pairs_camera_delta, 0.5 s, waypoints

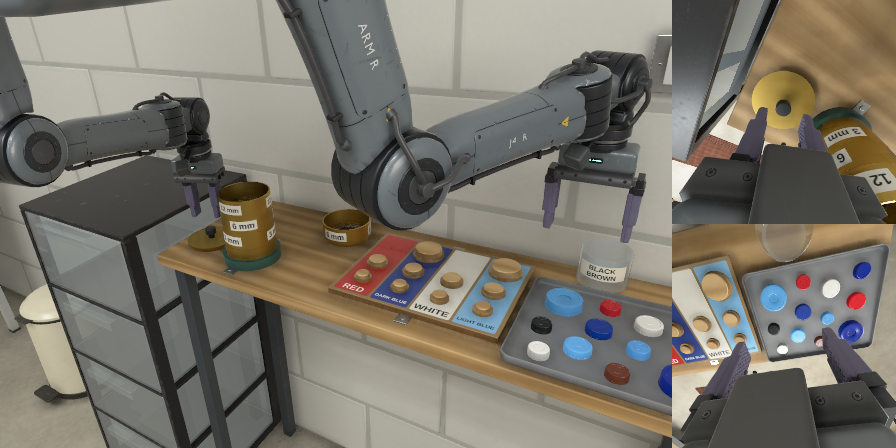R 368 0 770, 6 89 45, 84 19 -50, 94. L -279 -30 1135, 7 89 46, 98 3 -22, 42. Base. Camera 541, -6 -89 -45

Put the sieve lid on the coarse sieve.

R: position x=+0 y=+0 z=+0 | L: position x=+3 y=+41 z=+19 rotation rx=-0.3 ry=-0.1 rz=+0.4 | base forward=+0 left=+0 turn_left=+0.0
